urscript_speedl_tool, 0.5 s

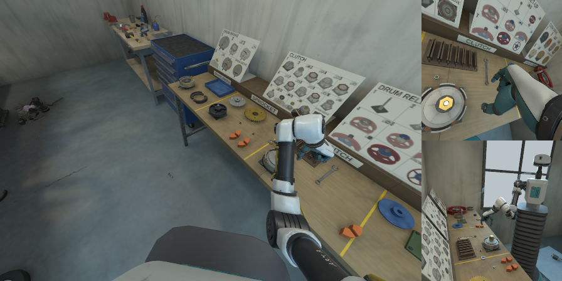R 400 514 358, 0 100 1, 100 0 10, 40, tips 15 9 124, 15 84 125, 6 43 74, -10 40 66, -21 39 59. Base. Camera 678, 0 75 66, 100 0 0

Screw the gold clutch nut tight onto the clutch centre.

speedl(in_tool([-0.145, 0.113, -0.051, 0.01, 0.00, -0.48]), a=5)
rq_move(148)
set_thumb([0.000, 0.000, 0.000])
set_index([0.000, 0.000, 0.000])
set_middle([0.000, 0.000, 0.000])
set_ring([0.000, 0.000, 0.000])
set_little([0.000, 0.000, 0.000])
set_base([0.000, 0.000, 0.000])
